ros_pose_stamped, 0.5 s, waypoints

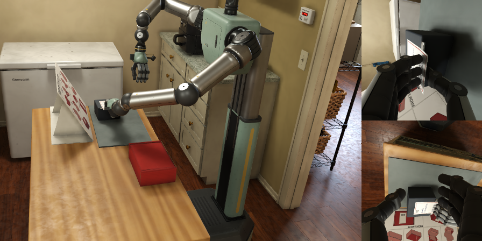R 436 -249 1055, 10 21 -97, -28 94 17, 56, tips 0 -37 145, 23 36 146, 0 36 146, -23 36 146. L 608 -114 950, 5 -90 -43, -2 43 -90, 0, tips 0 10 145, 23 -8 147, 0 -7 147, -23 -7 147. Base. Camera 921 1699 1821, -32 -83 -45, -94 32 9
right_pose: {position: {x: 0.4365, y: -0.2490, z: 1.0545}, orientation: {x: -0.137, y: 0.984, z: 0.098, w: 0.064}}
right_gripper: {position: 0.0555}
right_thumb: {thumb_x: 0.0000, thumb_y: -0.0373, thumb_z: 0.1449}
right_index: {index_x: 0.0230, index_y: 0.0360, index_z: 0.1461}
right_middle: {middle_x: 0.0000, middle_y: 0.0360, middle_z: 0.1463}
right_ring: {ring_x: -0.0230, ring_y: 0.0358, ring_z: 0.1461}
left_pose: {position: {x: 0.6085, y: -0.1142, z: 0.9495}, orientation: {x: -0.024, y: 0.845, z: -0.534, w: 0.016}}
left_gripper: {position: 0.0000}
left_thumb: {thumb_x: 0.0000, thumb_y: 0.0098, thumb_z: 0.1451}
left_index: {index_x: 0.0230, index_y: -0.0077, index_z: 0.1465}
left_middle: {middle_x: 0.0000, middle_y: -0.0073, middle_z: 0.1466}
left_ring: {ring_x: -0.0230, ring_y: -0.0071, ring_z: 0.1466}
base: {forward: 0.0000, left: 0.0000, turn_left: 0.000}

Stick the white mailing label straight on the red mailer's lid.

right_pose: {position: {x: 0.4366, y: -0.2492, z: 1.0544}, orientation: {x: -0.137, y: 0.984, z: 0.097, w: 0.064}}
right_gripper: {position: 0.0563}
right_thumb: {thumb_x: 0.0000, thumb_y: -0.0380, thumb_z: 0.1449}
right_index: {index_x: 0.0230, index_y: 0.0363, index_z: 0.1461}
right_middle: {middle_x: 0.0000, middle_y: 0.0363, middle_z: 0.1463}
right_ring: {ring_x: -0.0230, ring_y: 0.0362, ring_z: 0.1462}
left_pose: {position: {x: 0.6097, y: -0.1144, z: 0.9494}, orientation: {x: -0.024, y: 0.845, z: -0.534, w: 0.016}}
left_thumb: {thumb_x: 0.0000, thumb_y: 0.0003, thumb_z: 0.1406}
left_index: {index_x: 0.0230, index_y: -0.0037, index_z: 0.1454}
left_middle: {middle_x: 0.0000, middle_y: -0.0044, middle_z: 0.1446}
left_ring: {ring_x: -0.0230, ring_y: -0.0043, ring_z: 0.1446}
base: {forward: 0.0000, left: -0.0001, turn_left: 0.000}
